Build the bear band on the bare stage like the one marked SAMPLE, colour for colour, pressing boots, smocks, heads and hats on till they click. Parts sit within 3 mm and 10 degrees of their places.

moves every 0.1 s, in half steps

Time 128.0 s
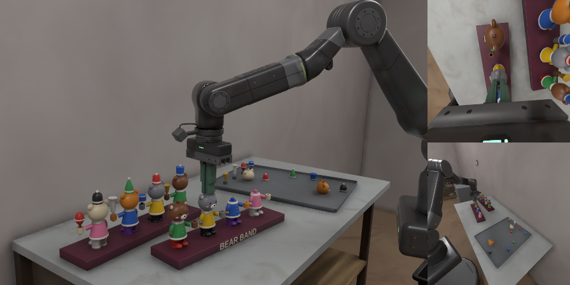C513 R498585487500600500428500569005e580484491

hold
R503508501
R503514501
R503518501
R505520502
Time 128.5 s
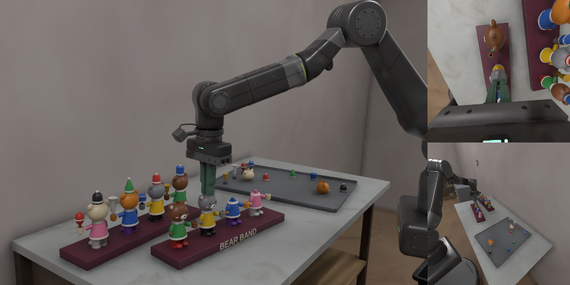C513 R498586487500600500428500569005e580484491

R505522502
hold
hold
R505510502
R505500502
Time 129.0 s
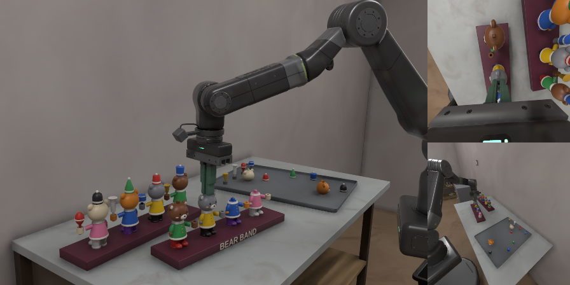C513 R498586487499600500428500569005e580484491

R505496502
R505494502
hold
hold
R503494501500500500515
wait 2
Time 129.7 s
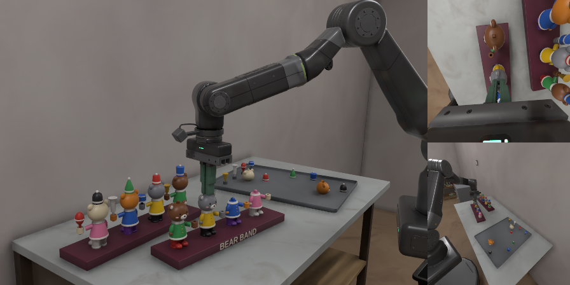C513 R498586487500600500428500569005e580484491

hold
hold
hold
R503500501
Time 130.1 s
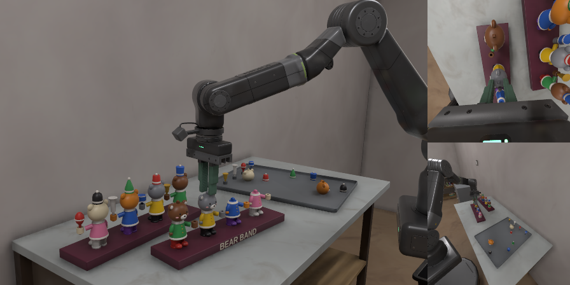C513 R498585487500600500428500569020e580484491

hold
hold
R507480505500498500500
R515462513500496500500
R538468537500494500500
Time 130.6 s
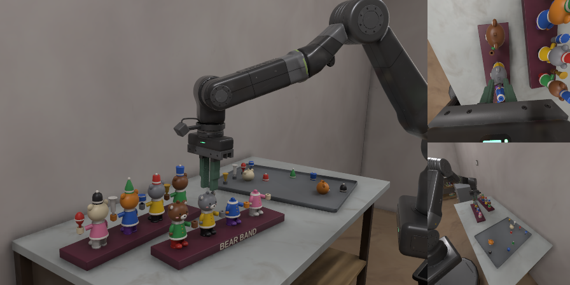C513 R499581489500600500427500568020e582481492

R560484560500490500500
R570498573500488500500
R573506574500486500500
R575512573500486500500
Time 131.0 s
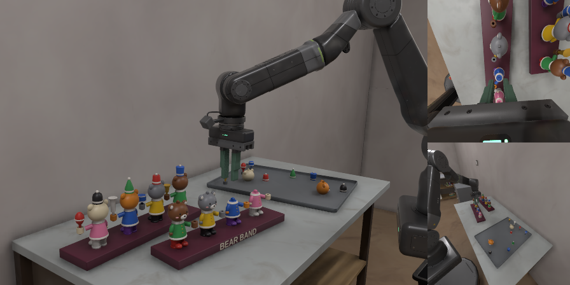C513 R513580503500600500421500561020e592472499

R575514573500486500500
R573514574502486499500
R573512574502484499500
R572512572500484500500
